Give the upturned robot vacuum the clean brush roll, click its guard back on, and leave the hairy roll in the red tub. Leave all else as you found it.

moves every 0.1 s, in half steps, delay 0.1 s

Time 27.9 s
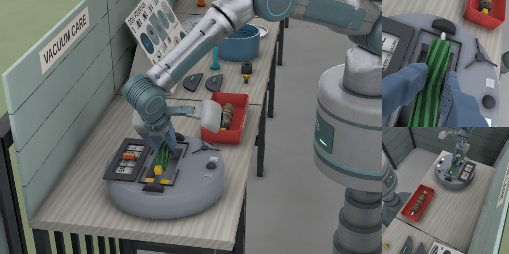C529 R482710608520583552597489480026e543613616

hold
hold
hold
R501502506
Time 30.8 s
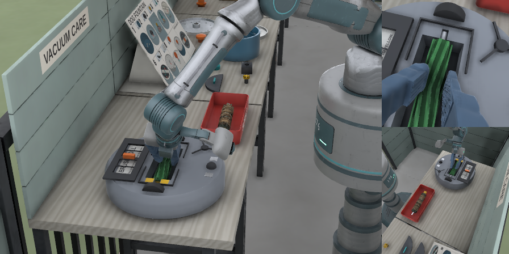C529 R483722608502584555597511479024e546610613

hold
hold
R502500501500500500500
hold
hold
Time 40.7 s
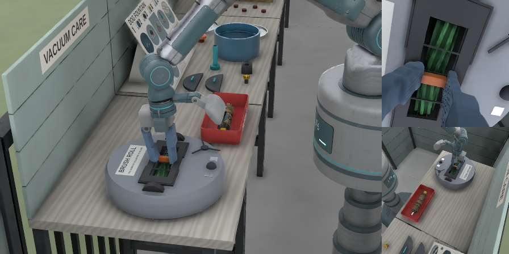C529 R481720605509600497598490481031e545596633

R503500502
hold
R502502501
R504498501499500502500
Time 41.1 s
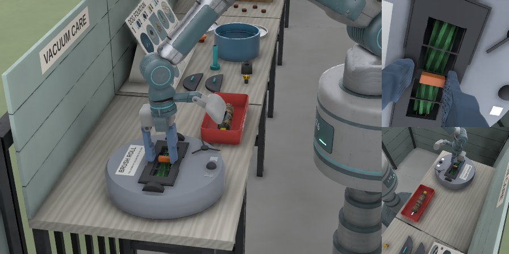C529 R482720605509600497598490481043e545596633

R504488501
R504472501500500500503
R504452501
R503436502500500500505
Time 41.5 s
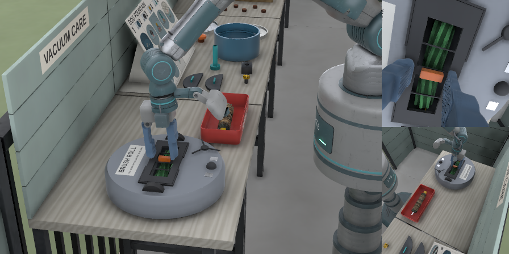C529 R482715605509600497598490481045e547594633

R502430501
R502432501
R502446501
R502462501
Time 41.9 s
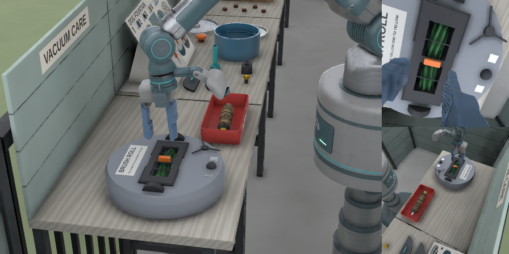C529 R482701605509600497598491481049e552586635

R502480501
hold
hold
hold
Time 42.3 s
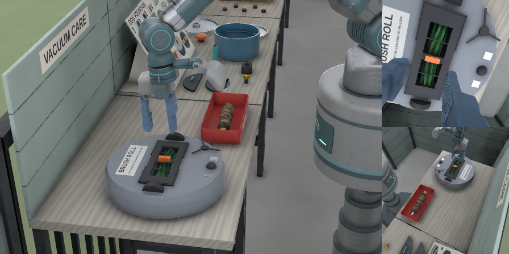C529 R482697605509600497598490481049e553584636

hold
hold
hold
hold
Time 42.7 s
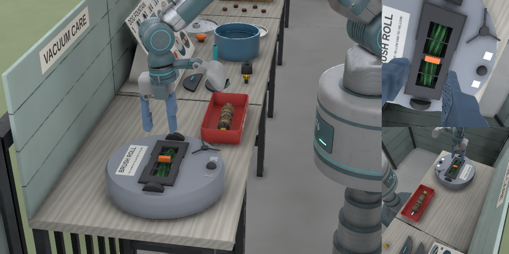C529 R482697605509600497598490481049e553584636

hold
hold
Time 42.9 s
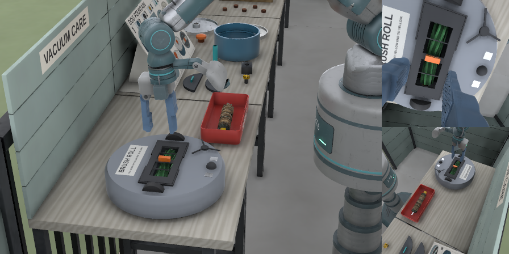C529 R482697605509600497598490481049e553584636

hold
hold
hold
hold
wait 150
done
